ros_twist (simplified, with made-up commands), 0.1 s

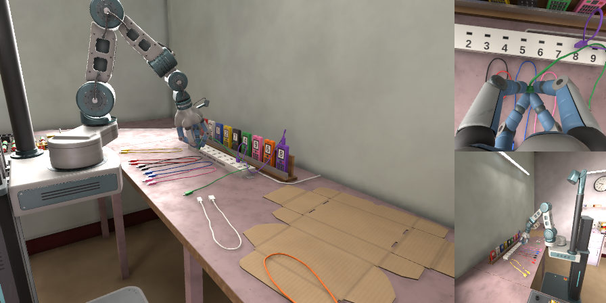R 492 76 95, 31 3 -95, -60 -77 -21, 8, tips 0 -19 155, 19 0 156, 0 8 152, -9 0 152. Base. Camera -41 -921 416, 54 79 -30, 83 -56 1

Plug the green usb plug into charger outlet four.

twist: {linear: {x: 0.108, y: 0.133, z: -0.024}, angular: {x: 0.03, y: -0.73, z: -0.24}}
gripper: {position: 0.000}
thumb: {thumb_x: 0.000, thumb_y: 0.000, thumb_z: 0.000}
index: {index_x: 0.000, index_y: 0.000, index_z: 0.000}
middle: {middle_x: 0.000, middle_y: 0.000, middle_z: 0.000}
ring: {ring_x: 0.000, ring_y: 0.000, ring_z: 0.000}
cmd_vel: {linear: {x: 0.000, y: 0.000}, angular: {z: 0.00}}
